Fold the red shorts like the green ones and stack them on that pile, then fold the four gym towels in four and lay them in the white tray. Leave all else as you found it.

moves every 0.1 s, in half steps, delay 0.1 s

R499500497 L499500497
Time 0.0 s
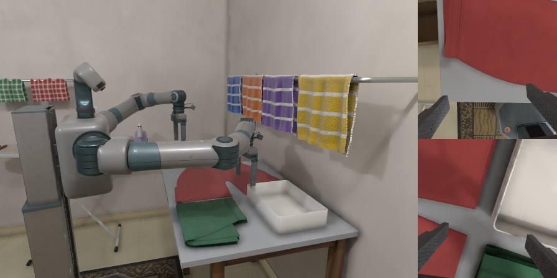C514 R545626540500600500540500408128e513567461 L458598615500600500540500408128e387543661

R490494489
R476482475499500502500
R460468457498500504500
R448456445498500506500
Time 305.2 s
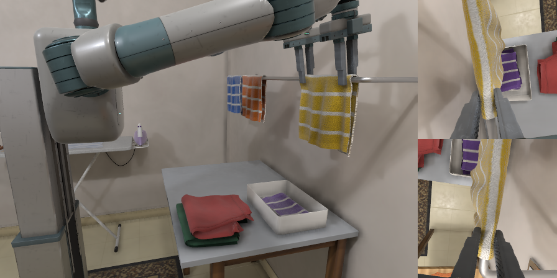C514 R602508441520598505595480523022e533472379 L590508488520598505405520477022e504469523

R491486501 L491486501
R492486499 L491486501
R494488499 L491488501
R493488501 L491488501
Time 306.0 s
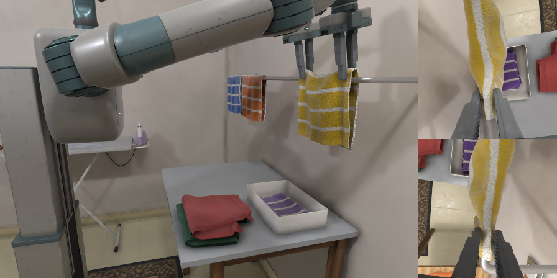C514 R602505441520598505595480523021e533470380 L590504488520598505405521477021e503466522

R493490501 L491492501
R493492501500500500497 L493492501498500499497
R493492501 L492492503
R493490501498500499497 L492490503500500500497
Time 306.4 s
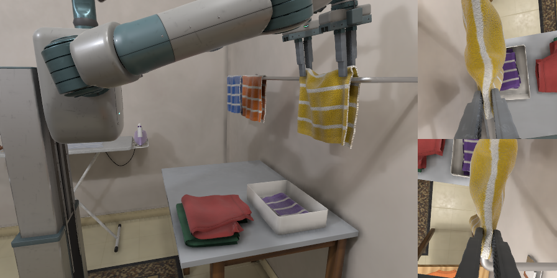C514 R601502441520598505595480523016e532469380 L589502488520598505405521477016e503465521

R493490501 L492490503
R493490501500500500497 L491490501500500500497
hold
R496496500 L493498501500500500497
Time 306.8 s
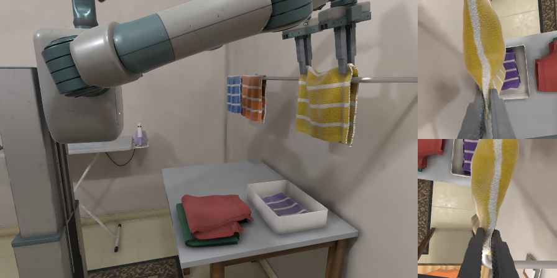C514 R601501441520598505595480523013e532468380 L589500488520598505405520477011e503464521

hold
hold
hold
hold
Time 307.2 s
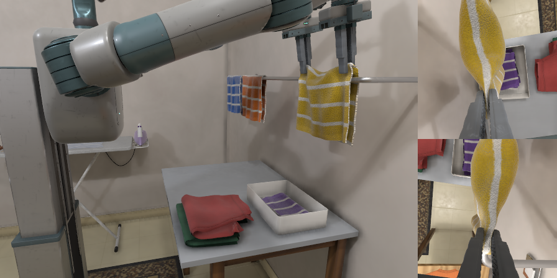C514 R601500441519598505595480523013e532468381 L589500488520598505405520477008e503464521

hold
hold
hold
hold
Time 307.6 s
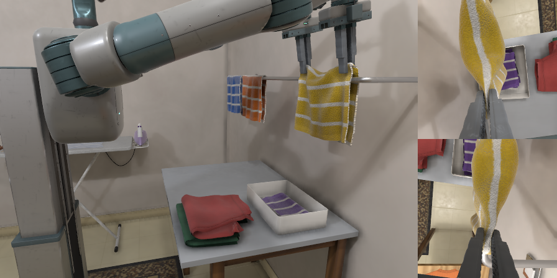C514 R601500441520598505595480523013e532468381 L589500488520598505405520477008e503464521

hold
hold
hold
hold
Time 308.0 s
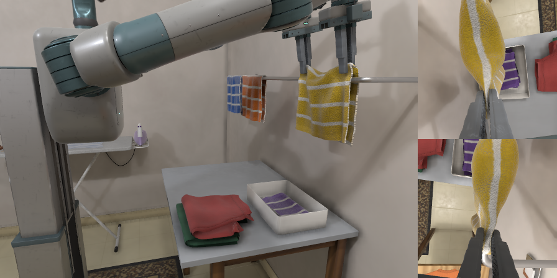C514 R601500441520598505595480523013e532468381 L589500488520598505405520477008e503464521

hold
hold
hold
hold
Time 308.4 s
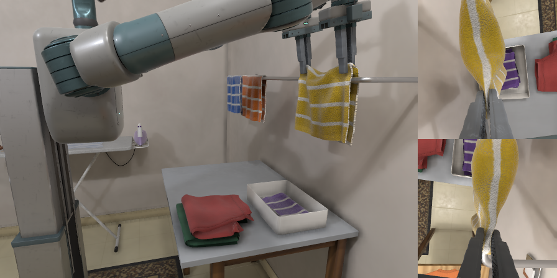C514 R601500441520598505595480523013e532468381 L589500488520598505405520477008e503464521

hold
hold
hold
hold
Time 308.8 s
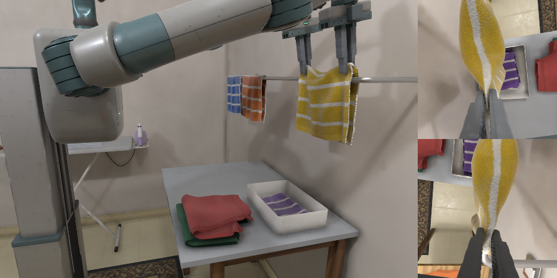C514 R601500441520598505595480523013e532468381 L589500488520598505405520477008e503464521

hold
R495500502498500499496 L495502502500500500497
R495500502498500499504
R495500502500500500504
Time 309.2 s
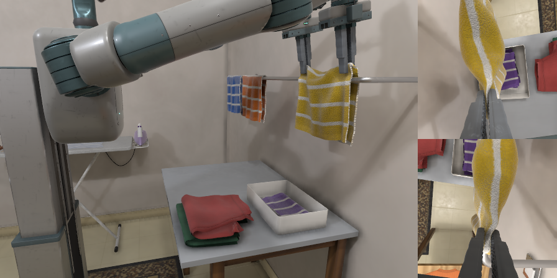C514 R601500441520598505595480523011e532468381 L589500488520598505405520477006e503464521

hold
R496500500500500500504
L495502502499500497504
R497502501500500500504
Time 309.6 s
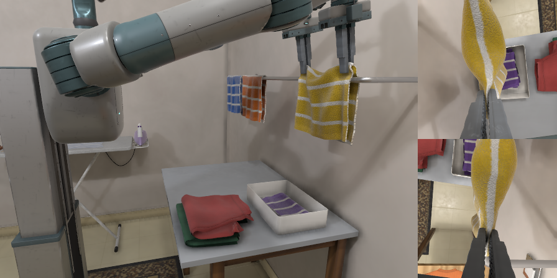C514 R600500441520598505595480523007e532468381 L589500488520598505405520477006e503464520

R497502503
hold
R495500502
hold
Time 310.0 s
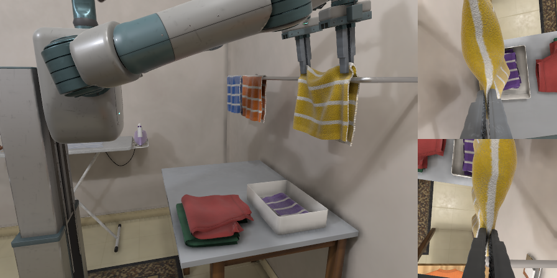C514 R601500441519598505595480523006e532468381 L589500488521598505405521477006e503464522

hold
hold
hold
R493484501501502494500 L491484501502500496500
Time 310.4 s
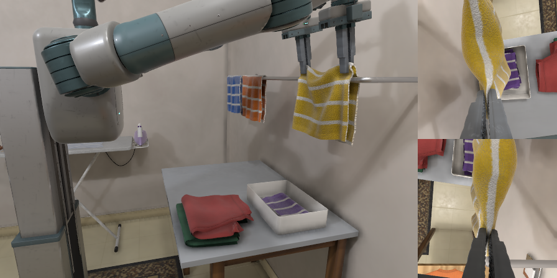C514 R601500441519598505595480523006e532468381 L589500488521598505405521477006e503464522

R489468500503502488500 L487468499502500490500
R484450497503500482500 L483450499504500485500
R478440495506500481500 L477440497506500481500
R475434498505500478500e485470470 L475432498505500478500
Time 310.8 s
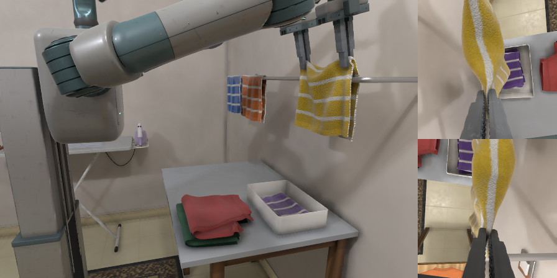C514 R600495440526596506594473523006e531467378 L588495487526596506406527477006e501462524

R473430497506500476500 L471430496506500476500
R468426497507500475500 L468428497506500476500
R463424495508500475504 L464424498506500476500e470454529
R456418496508500475500 L458418497507500475500
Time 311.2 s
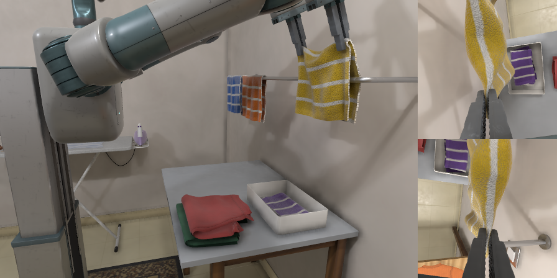C514 R595483439540591509589459521006e528462370 L583482487539591510411540478006e498456531

R450416494507500475500 L449414498507500475500
R442416497507500475500 L440418498507500475500
R435424498507500475500 L434426502507500475500
R428438500506500476500e476470466 L428440502506500476500
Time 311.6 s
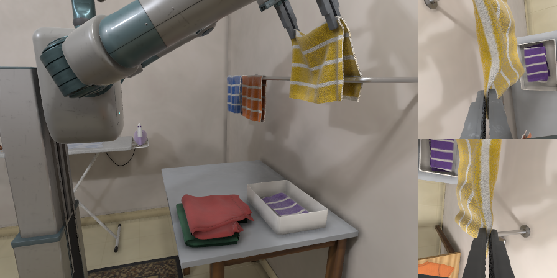C514 R589470438551585512583447519006e525457363 L577470486551585513417553480006e492448537

R422452499504500480500 L420454503504500480500
R413464500503500482500 L411466503505500483500e458466543
R405472503504500486500e472468473 L404472505504500486500e444452544
R400480505503500488500e466458472 L400480509503500488500e442454543
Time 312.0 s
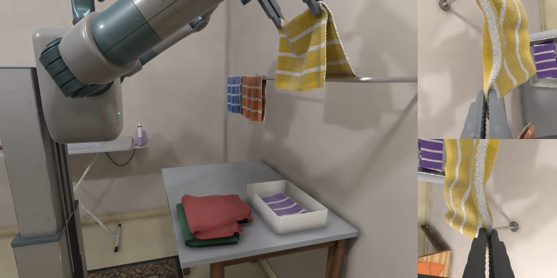C514 R576461438562577515575436518006e520453357 L564461486562577515425564482006e486442545

R401486508502500490500e469458480 L399486511502500490500e448462541
R404498511502500496500e473462491 L404498515502500496500e447464538
R413510515499500502500e471458496 L412510517499500502500e448466534
R419520517499500506500e477462503 L420522518499500508500
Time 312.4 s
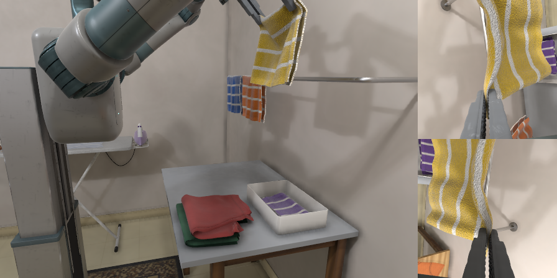C514 R558458440567572516570431516006e515446352 L546458488567572516430569483006e476435553

R425528518499500508500e485472509 L426530520499500508500
R429534518e494484513 L430532520499500508500
R436536518498500506500 L435536520
R443536517498498506500 L442536519498500506500
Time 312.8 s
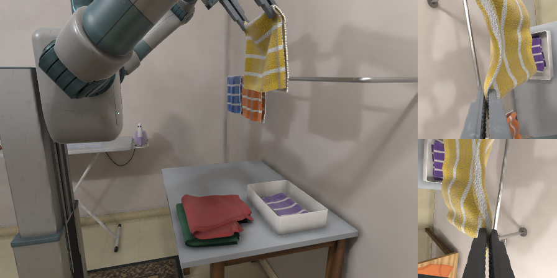C514 R547462442565574516573433517006e512441353 L535462491564575516427566482006e469432560

R450534515 L449534517
R467524512498500504500 L467524512
hold
hold
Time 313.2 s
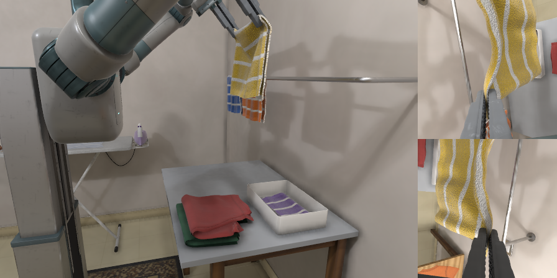C514 R539467445563576515574435518006e512440355 L527467494563576515426565482006e467434565

R496502498
hold
hold
hold
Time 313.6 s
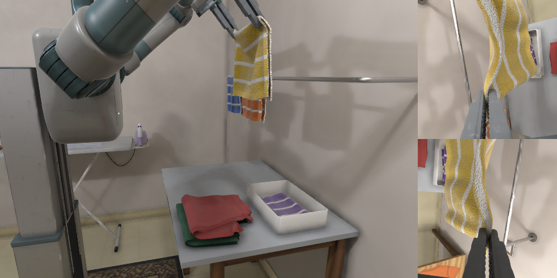C514 R539468445563577515575436518006e512440356 L527468494562577515425564482006e467434565

hold
L496500498
R496500498
hold
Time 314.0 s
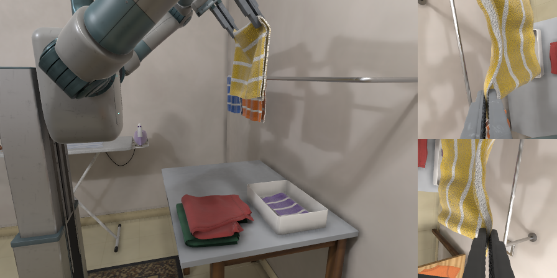C514 R538468445563577515575436518006e512440356 L526468494562577515426564482006e467434565

hold
hold
hold
hold
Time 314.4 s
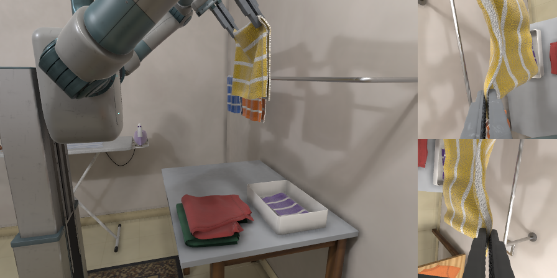C514 R538468445563577515575436518006e512440356 L526468494562577515425564482006e467434565

hold
hold
hold
hold
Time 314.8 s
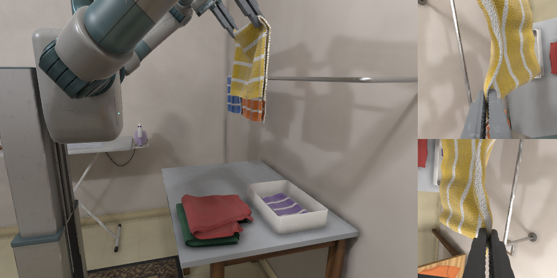C514 R538468445563577515575436518006e512440356 L526468494562577515426564482006e467434565

hold
hold
hold
hold
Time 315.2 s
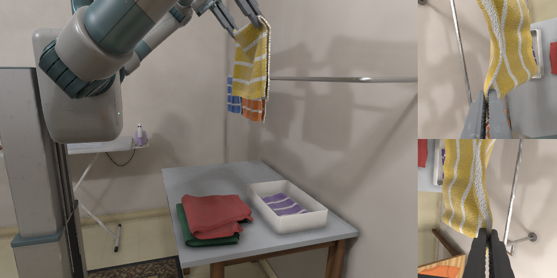C514 R538468445563577515575436518006e512440356 L526468494562577515425564482006e467434565

hold
hold
hold
hold
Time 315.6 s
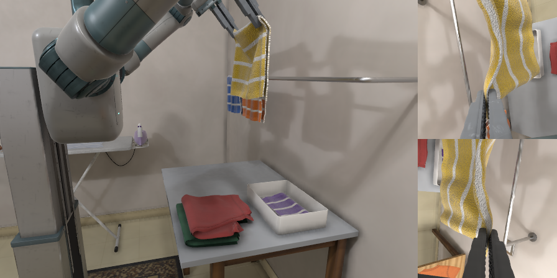C514 R538468445563577515575436518006e512440356 L526468494562577515425564482006e467434565

hold
hold
B498505500
B494514500
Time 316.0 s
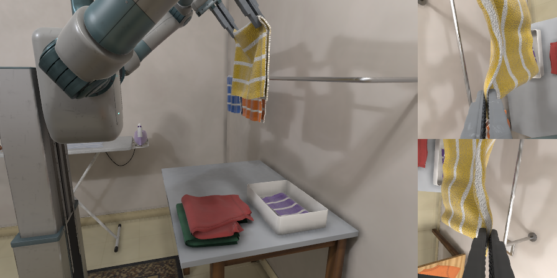C514 R538468445563577515575436518006e512440356 L526468494562577515425564482006e467434565

L494500504500500500500 B490525500
R488498512 B487535500
B483543500
B480550500
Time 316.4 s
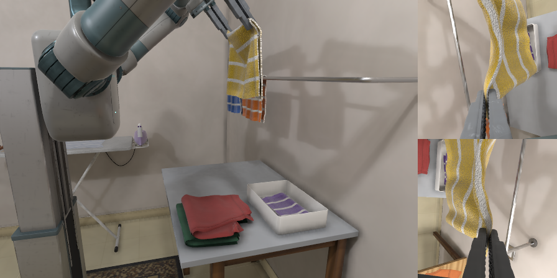C514 R532468455562577515575436517006e506440365 L520468503562577515425564482006e461434573

B478556500
B476560500
B475562500
L498502499 B475563500
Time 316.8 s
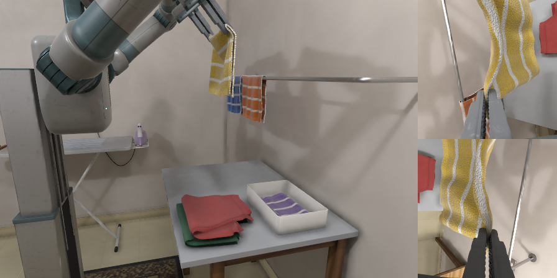C514 R516468477563577515575436518006e491440385 L504468526562577515425564482006e446434594

B476562500
B477559500
B478554500
B480548500
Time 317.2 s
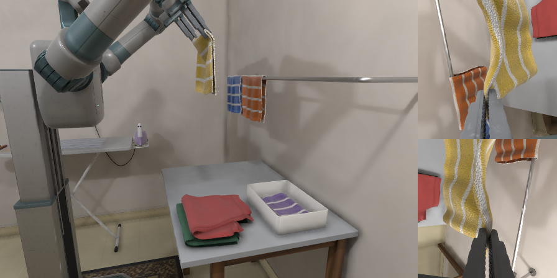C514 R499467501563577514574436518006e475440408 L487468550562577515425564482006e430434617

B484541500
B487532500
B491523500
B495513500
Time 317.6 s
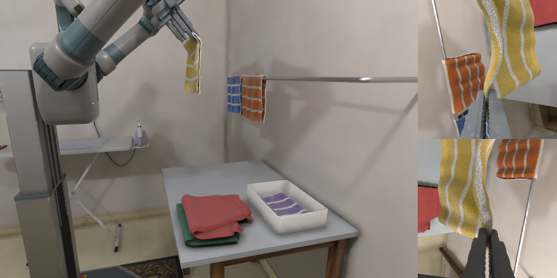C514 R489467516563577514574436518006e464440424 L477468564562577515425564482006e419434633

hold
hold
hold
hold
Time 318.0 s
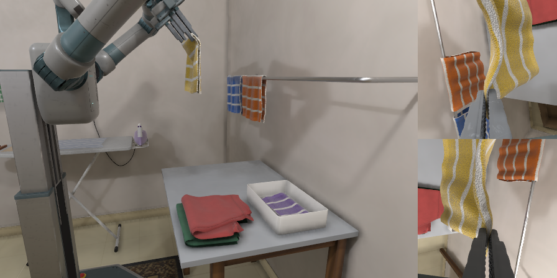C514 R489468516563577515575436518006e462440427 L477468565562577515425564482006e417434636

hold
hold
hold
hold
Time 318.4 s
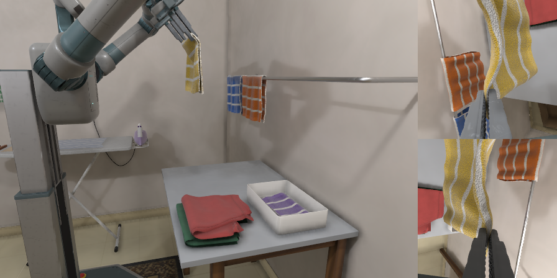C514 R488468517563577515574436518006e462440427 L476467565562577515425564482006e417434636

hold
hold
hold
hold
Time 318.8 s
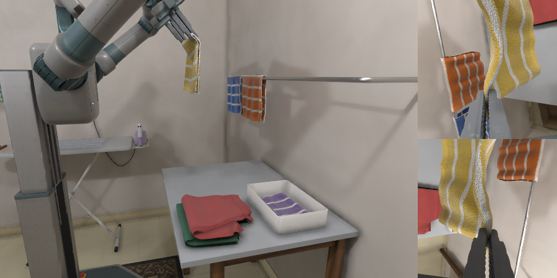C514 R488468516563577515575436518006e462440427 L476468565562577515425564482006e417434636

hold
R493516512499504502500e497488512 L500516515499504502500
R492534523499508506500e494478524 L505534528499508506500
R489550535501512509500e499478539 L510550543501512509500
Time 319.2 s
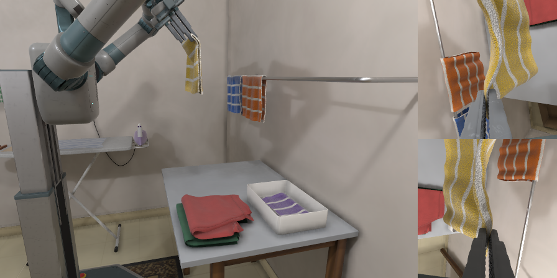C514 R488469517562577514575436517006e461440427 L476469566562577514425564483006e417434636

R486558542500514511500 L511558550500514511500
R484564548499516513500 L511562555500516511500
R481566549499516513500 L513566556499518513500
R481570549501518513500 L512570558499518513500
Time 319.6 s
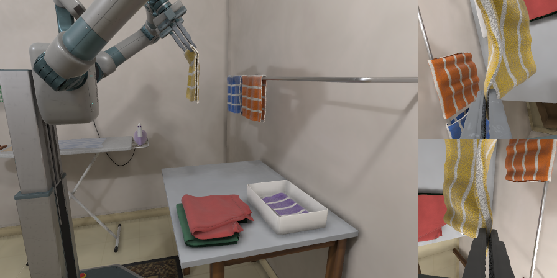C514 R486479524558581509580441510006e463437435 L479478574558581509420559489006e416443645

R479574550500520515500 L512574558500520515500
R478578551500522515500 L512576558500520515500
R476580555499522517500 L514580558500522515500
R473582558499522517500 L513582560500522515500
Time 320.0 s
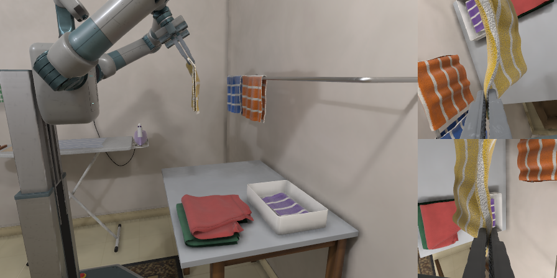C514 R484489532553585503585447502006e467438448 L482489583552585503415552497006e414455656

R470584559499522517500e519522587 L512584558500524515500e479564543
R468584560501524518500e517524588 L511584555499524517500e480560537
R465586561501524518500 L510584552501524518500e485556530
R462586562505526519500 L511584550503526519500e492554523
